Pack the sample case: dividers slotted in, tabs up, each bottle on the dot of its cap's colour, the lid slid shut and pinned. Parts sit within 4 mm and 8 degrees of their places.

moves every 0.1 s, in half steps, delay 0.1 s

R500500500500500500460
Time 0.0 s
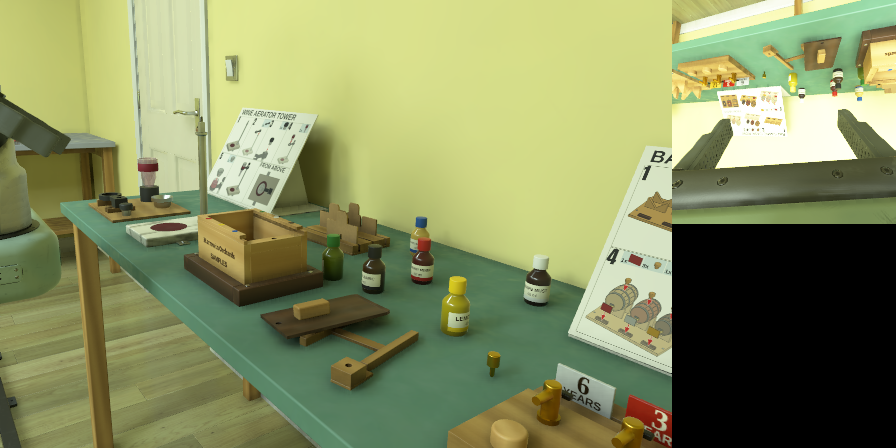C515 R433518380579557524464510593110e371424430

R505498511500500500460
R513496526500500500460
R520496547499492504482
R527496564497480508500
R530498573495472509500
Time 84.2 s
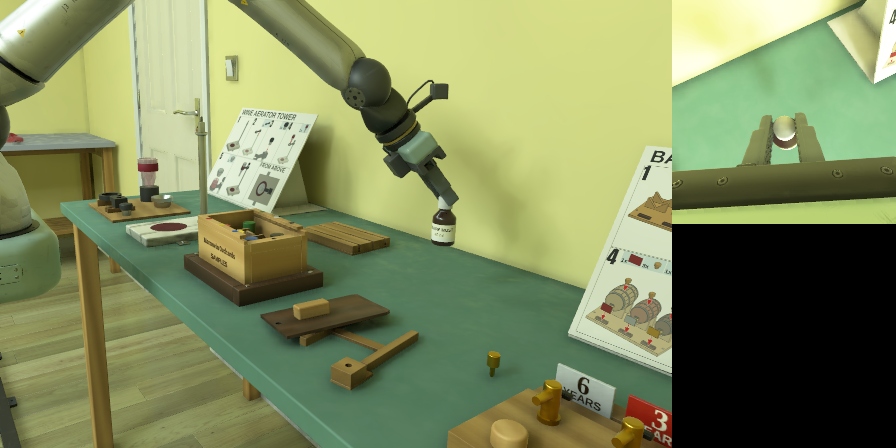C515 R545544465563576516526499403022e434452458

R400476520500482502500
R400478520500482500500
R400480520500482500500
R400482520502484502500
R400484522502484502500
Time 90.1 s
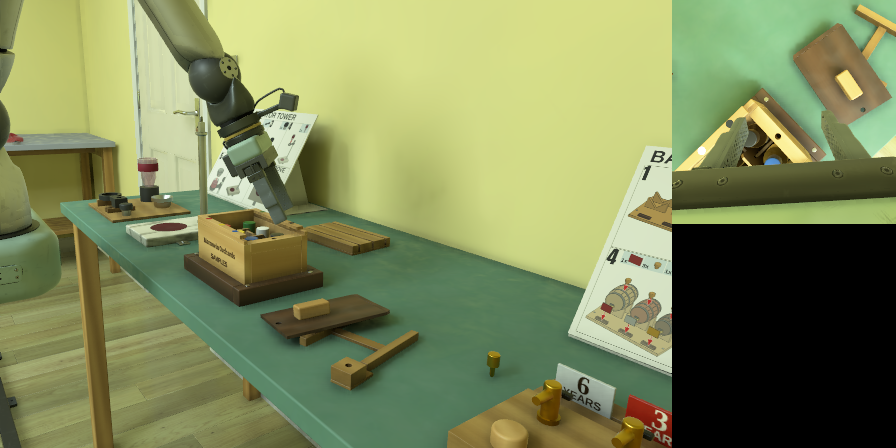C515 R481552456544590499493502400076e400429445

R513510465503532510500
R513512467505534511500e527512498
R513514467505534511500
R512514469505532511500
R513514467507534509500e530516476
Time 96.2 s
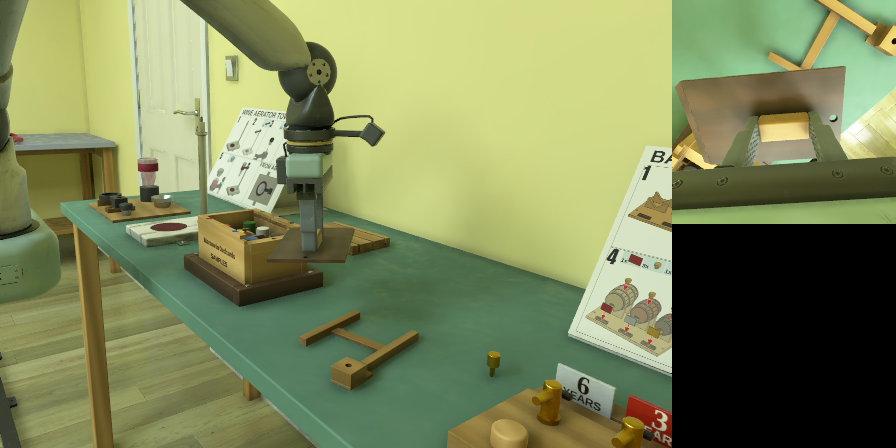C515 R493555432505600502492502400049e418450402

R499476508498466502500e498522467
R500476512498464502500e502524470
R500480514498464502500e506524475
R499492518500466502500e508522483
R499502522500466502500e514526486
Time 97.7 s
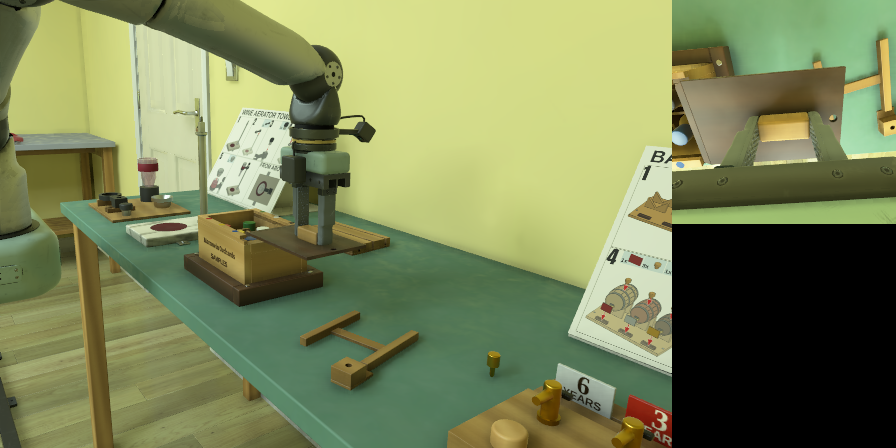C515 R493557439501600499560499420049e425473385

R500508500
R498518500502500500500
R498518502
R497512504
R495506509
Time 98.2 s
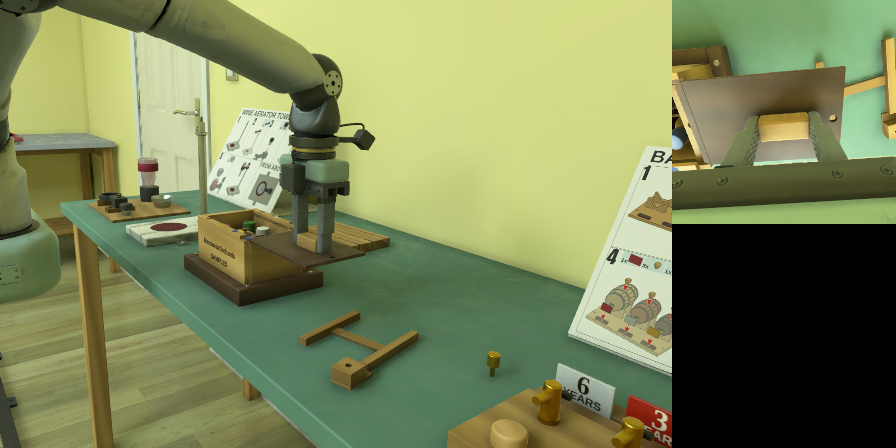C515 R492560439501600500560500420049e425475384

R490502515
R485500520500500500500
R480500527
R470500538
R463500547502500502500
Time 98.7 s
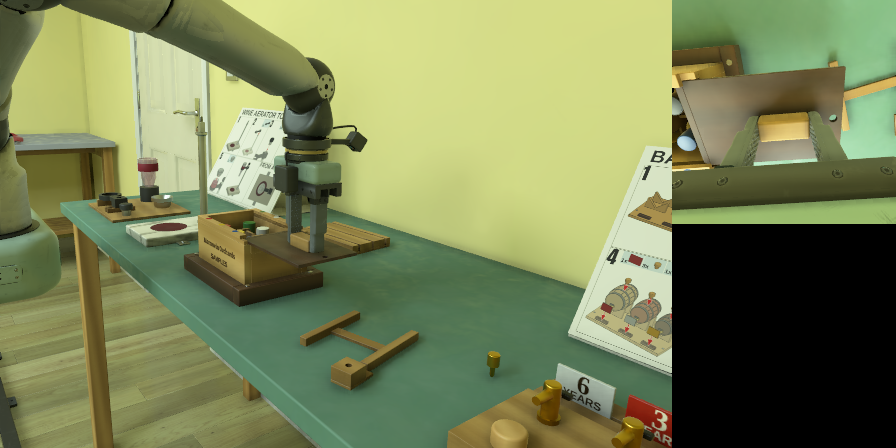C515 R489560444500600500560500420049e426474385

R460500555
R458500557
R455500558
R458500555
R463500549
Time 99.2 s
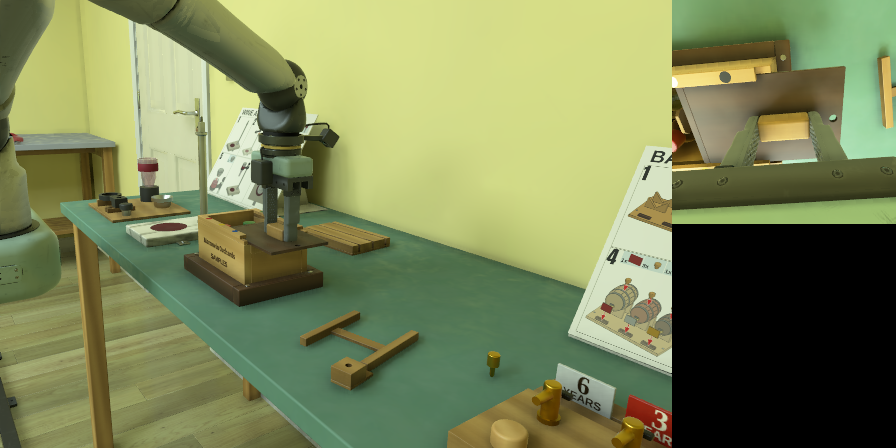C515 R478561459499600501560501420049e427469391

R465498546
R473498537
R480500526
R488500516
R493500509
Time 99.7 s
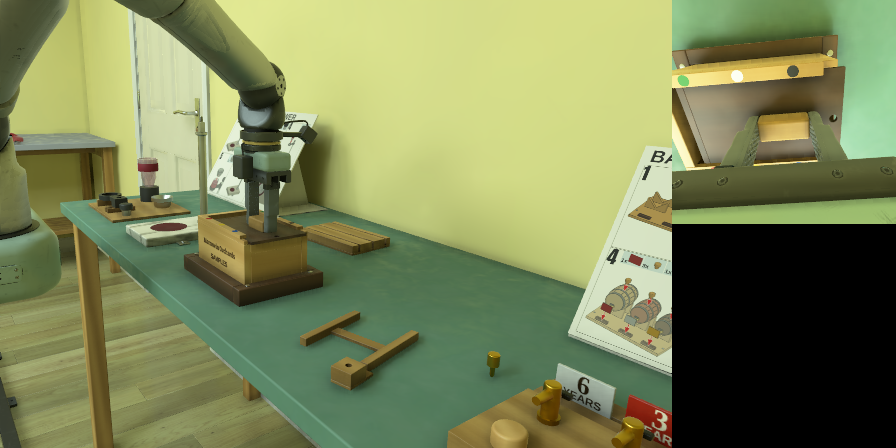C515 R469561470499600501560501420049e430466396

R497500504
hold
hold
R500500502500500500513
hold
hold
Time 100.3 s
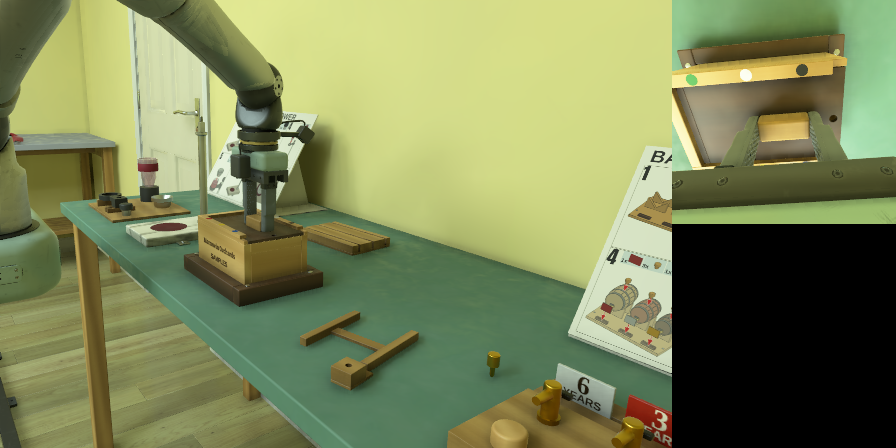C515 R468561471499600501560501420050e430466397

hold
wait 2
R500482498
R503464496e487492492
R512460486500502498500
R528466470502504498500
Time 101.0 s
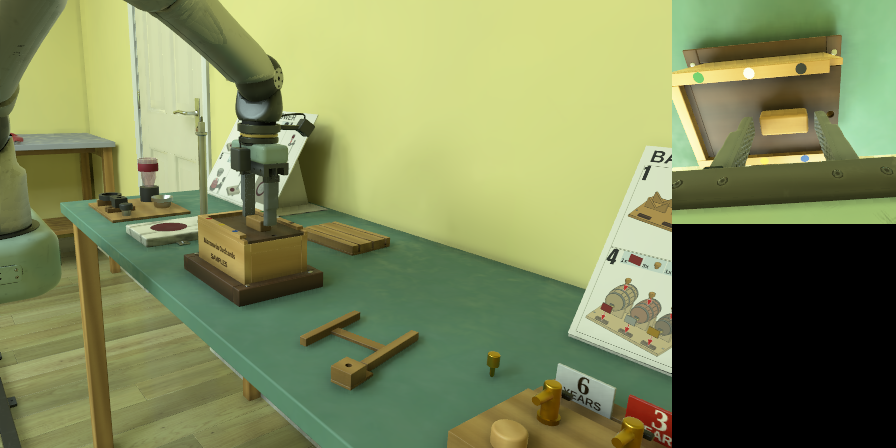C515 R468556471499600501560501420062e428465396

R550476448503508496500
R566490432505514493478
R573500423506518489500
R576504422506518489500
R578506422506518489500
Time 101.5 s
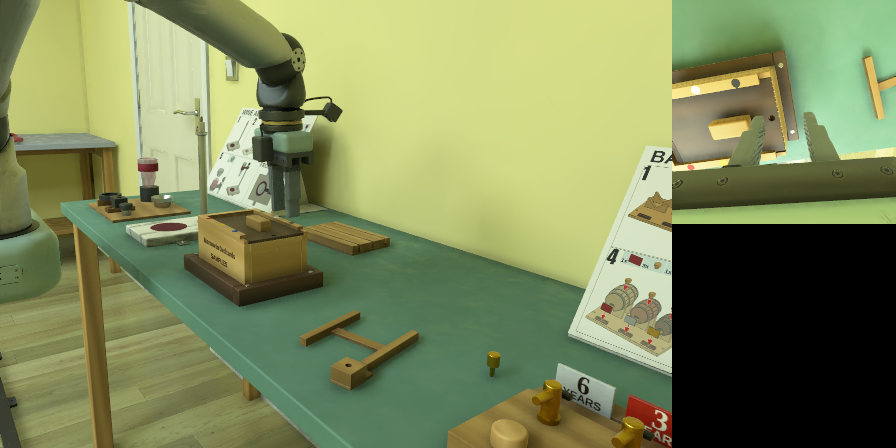C515 R483551456505600504552501414040e422466388

R578510422506520487500
R577512424506522485500
R577516424504522486500
R578516422504522486500
R575518424504522484500
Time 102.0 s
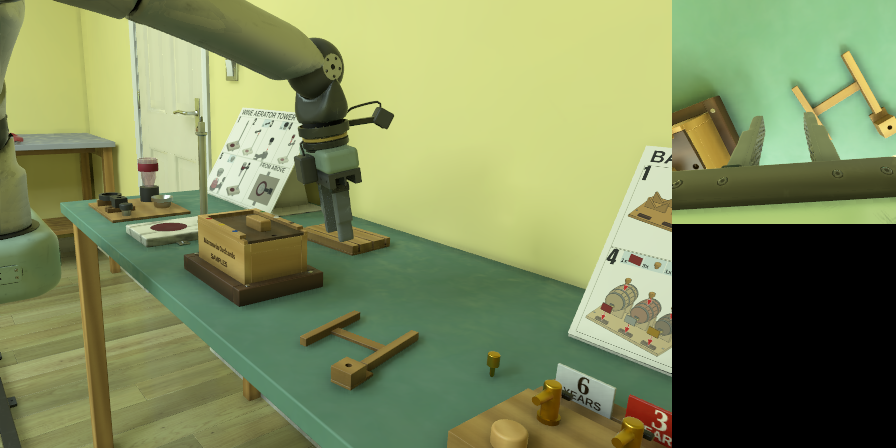C515 R504554434518598508534501406040e421474381

R576520422502522484500
R577522424502522484500
R577526426502522486500
R577528428500520486500
R576532430500518486500
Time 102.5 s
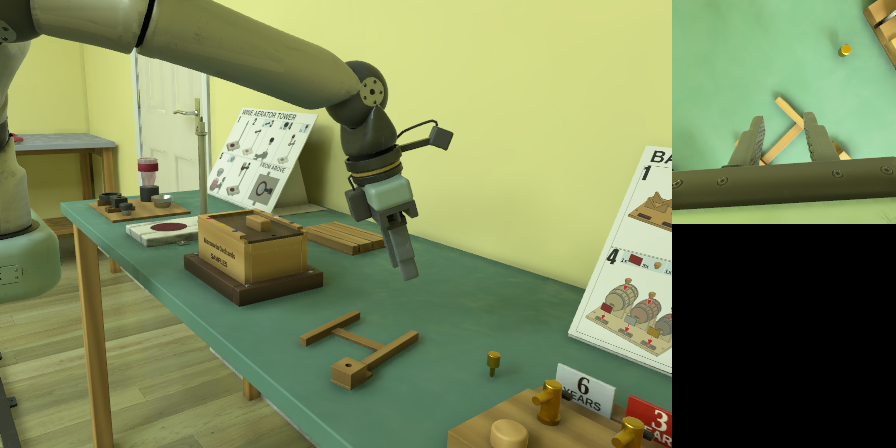C515 R526560413533594505514501401040e424483379

R572532435500516488500
R562534448499514490500
R549532465499510494500
R533526478
R519520493
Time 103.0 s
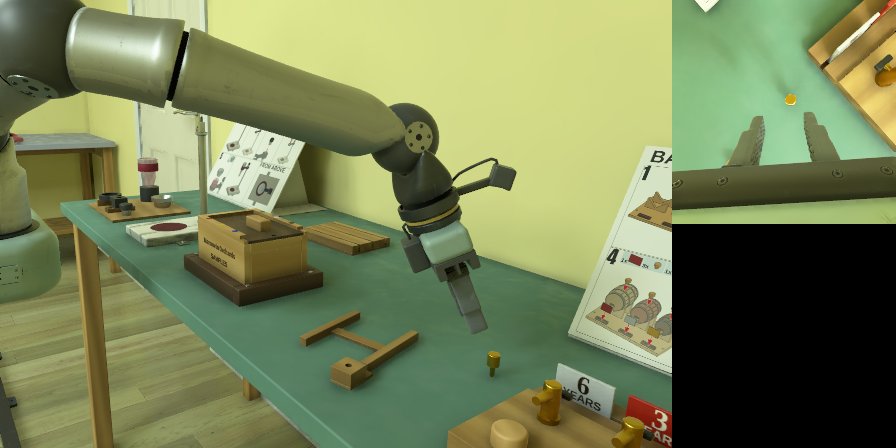C515 R544569396542591500500500400040e433495381

R506512497500500498500
R502504500
hold
hold
hold
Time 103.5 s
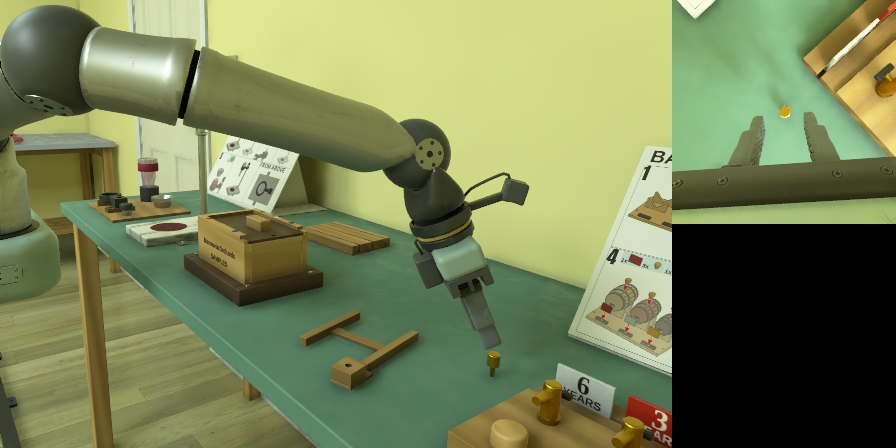C515 R546572395542591500500500400040e434498382

R504510499
R510520499
R514530500
R514532500
R512526500
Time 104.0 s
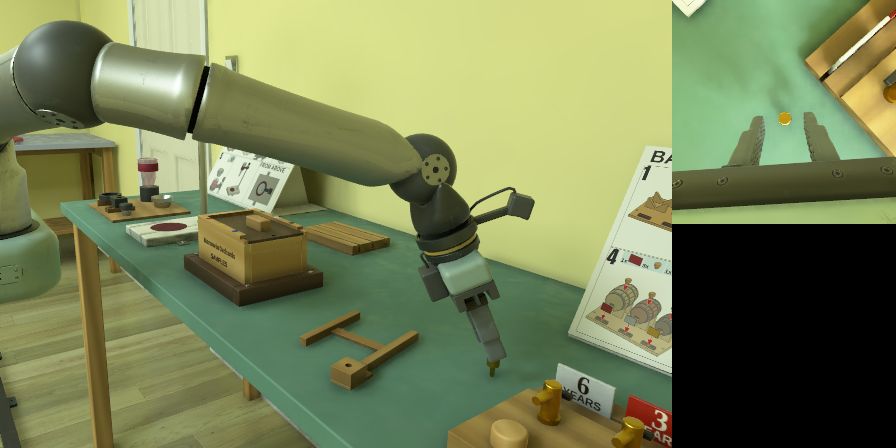C515 R548577395542591500500500400040e436501383

R508516499
R504508501
hold
hold
R500498500500500500460
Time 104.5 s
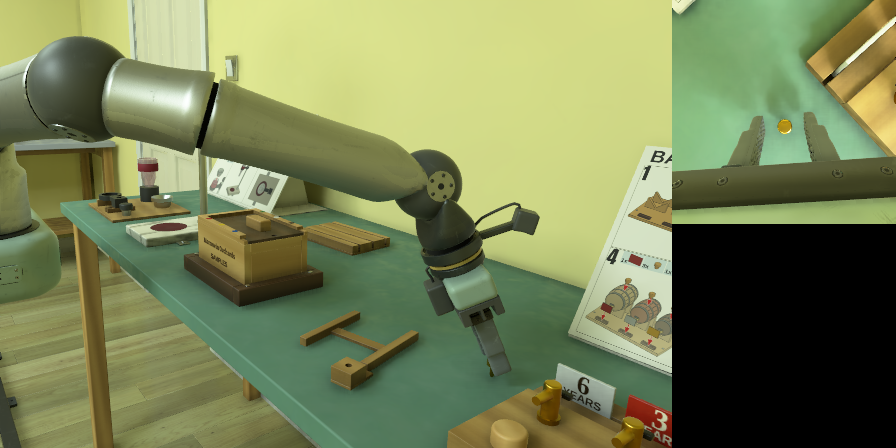C515 R550580395542591500500500400040e438505384

hold
hold
hold
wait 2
R497484504
R491466509
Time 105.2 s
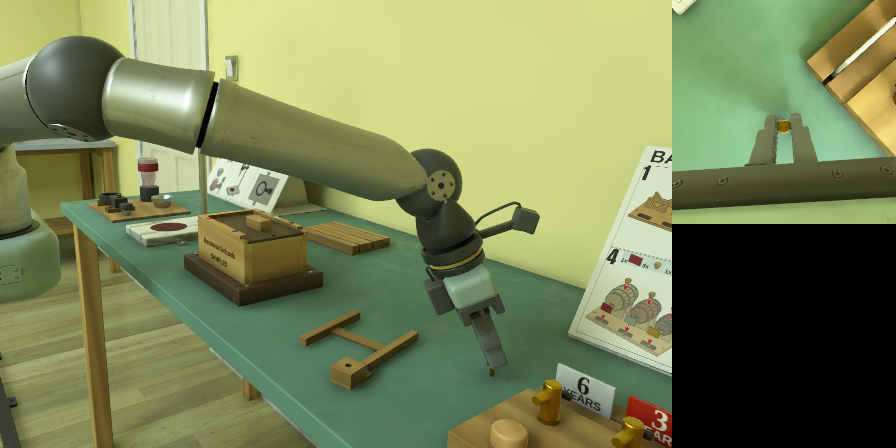C515 R550580395542591500500500400013e438504384

R470450524500498500500
R451446544500496500500e463444477
R438446556500494500500
R431454563500492502500
R426458566502492502500
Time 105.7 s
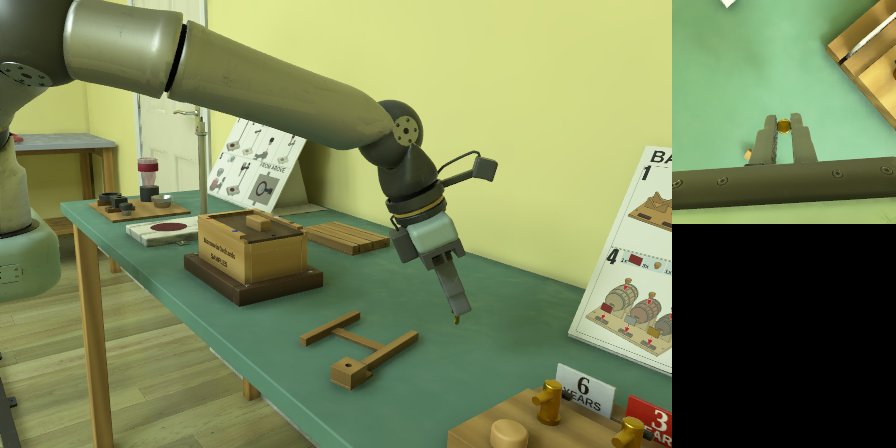C515 R538566406543590501503500400013e431491380

R426462568502492500500
R424468568500492500500
R424470570500490502500
R424472570502490502500e465454503
R424474570502492500500e467456505
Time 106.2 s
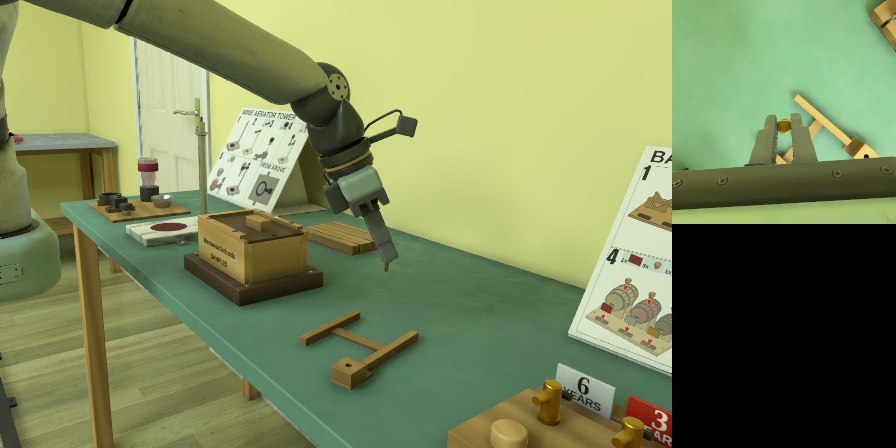C515 R519557423543590504510499401013e419474380

R422478570500492500500e470454512
R421480572500490500500e471456516
R421482572502492502500e475458519
R423484572502492502500e479460521
R424490570500492500500e483462524
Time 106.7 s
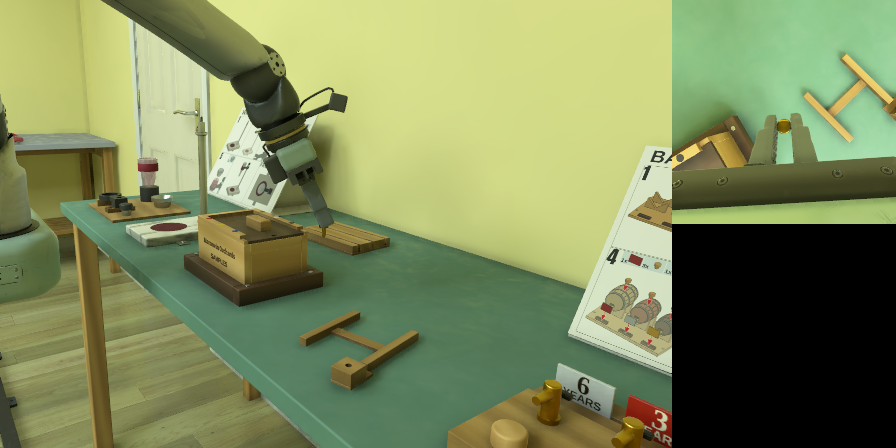C515 R495551444542590508519500402013e411461383

R426496566500494500500e486466526
R437504558500494502500e495476523
R451512544e503486519
R472516526502498500500
R486516514
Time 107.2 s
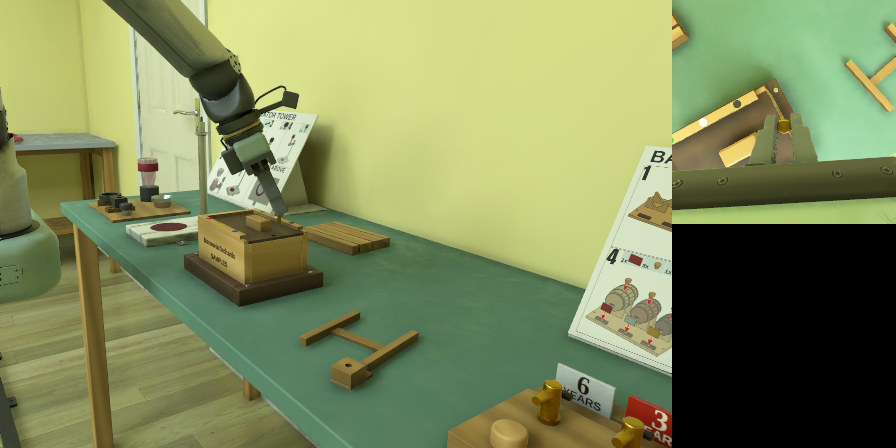C515 R479551459541591509524499403013e408453390

R493510505
R498504502
hold
hold
R500506498
R500514498
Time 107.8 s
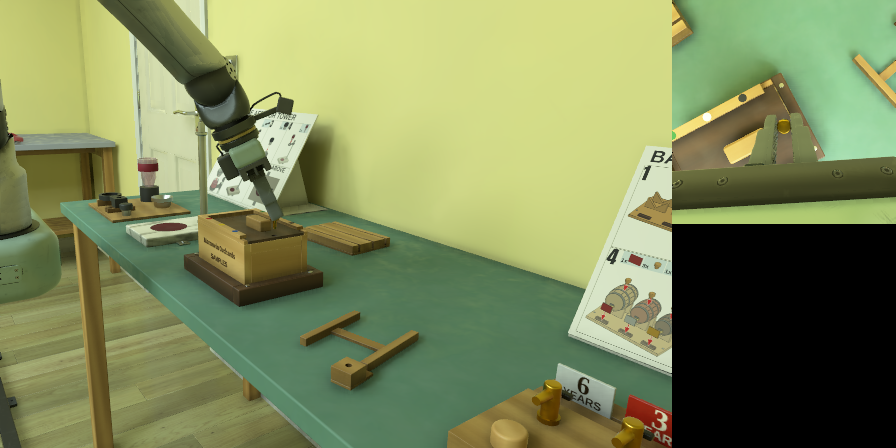C515 R477553461541590511524500403013e410453391

R500518500
R500518502
R500516500498500502500
R500514500
R500512500500500500500
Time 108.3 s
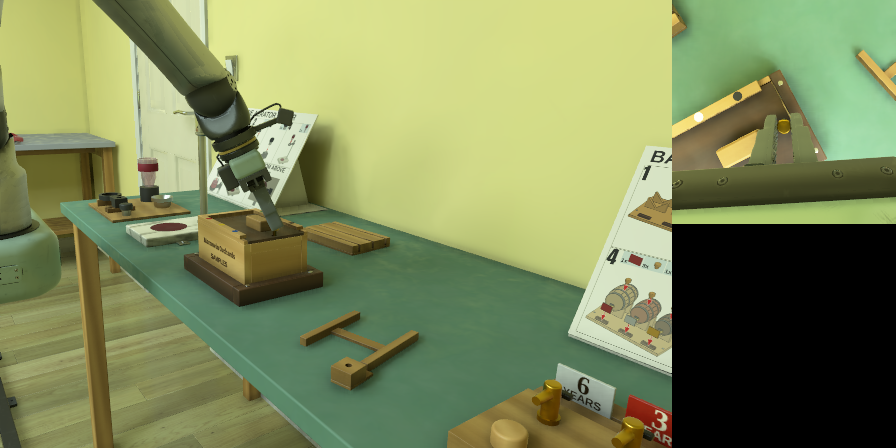C515 R477558461541591510524500403013e412455391

R500510500
hold
hold
hold
R500500498500500500511
hold
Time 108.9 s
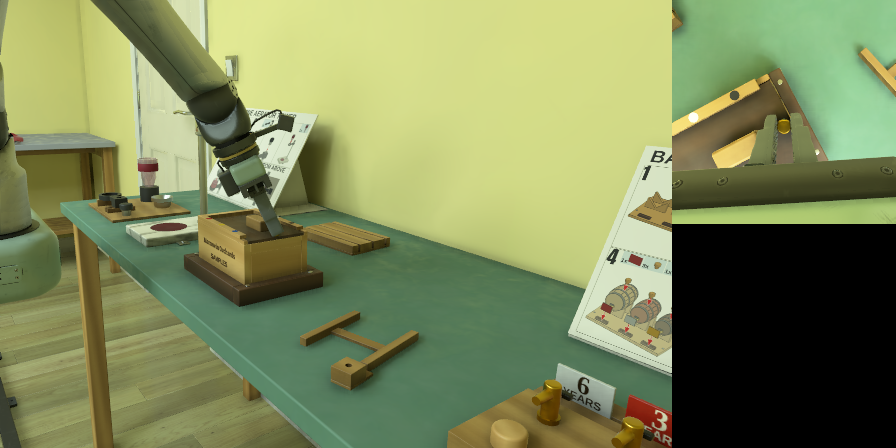C515 R477560461541591510524500403013e414456391

R500500500
hold
hold
hold
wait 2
R500484500
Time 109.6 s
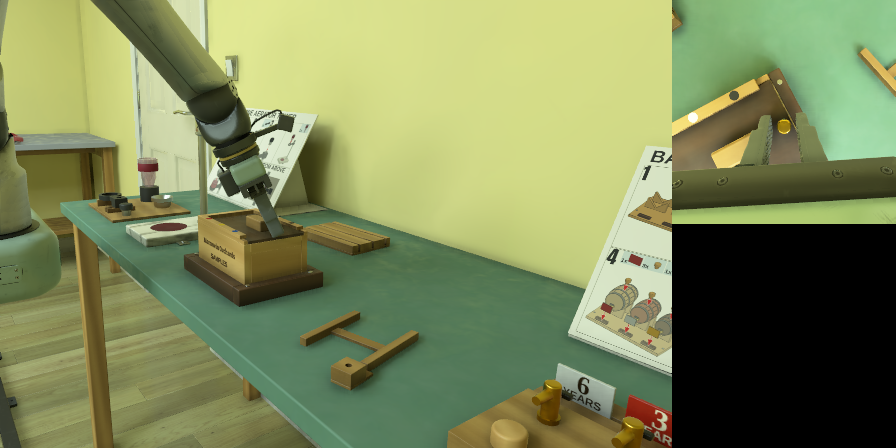C515 R477560461541591510524500403024e414456391

R498464500e476482499
R496440499e460474498
R490422499e446468496
R478416497e435470491
R466418495500500500540e431476486
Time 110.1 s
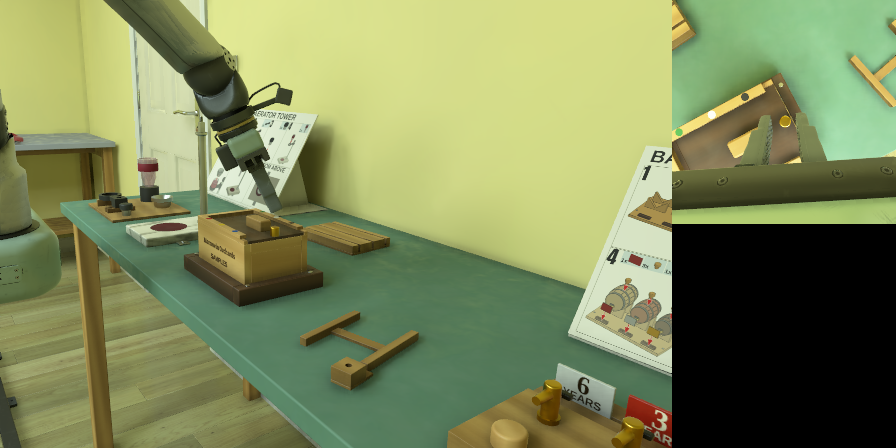C515 R476547460541591510524500403024e405450391

R462434495500500500540
R466452495500500500540
R474468496500500500518
R482482498
R490492499
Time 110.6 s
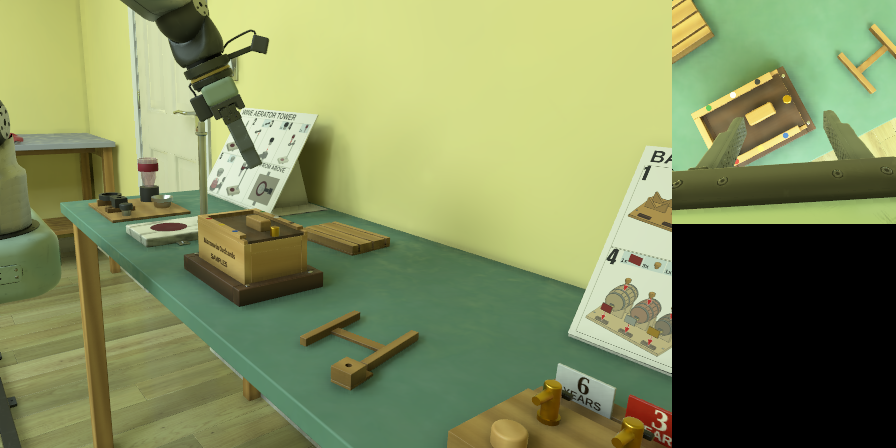C515 R467531459541591510524500403080e390446387

hold
hold
hold
hold
hold
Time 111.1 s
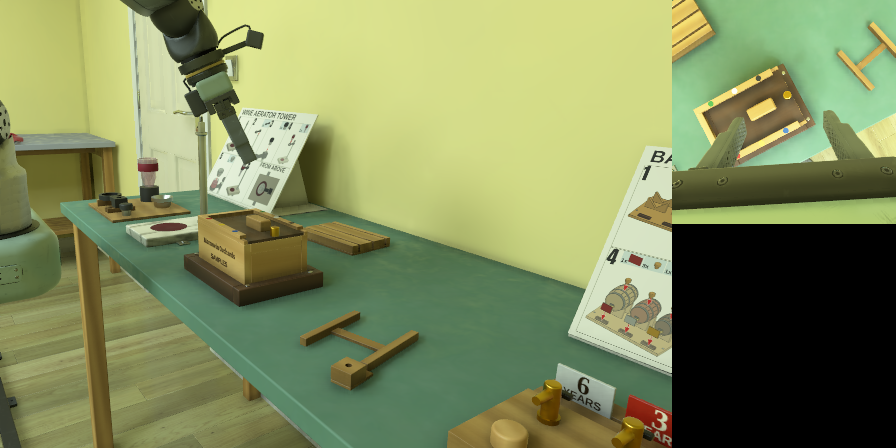C515 R466530459541591510524500403080e389446386

hold
hold
hold
hold
hold
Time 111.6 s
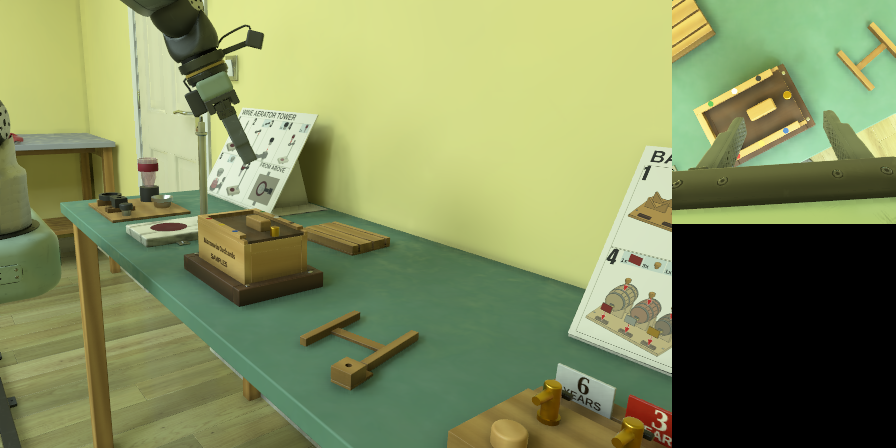C515 R466530459541591510524500403080e389446386

done
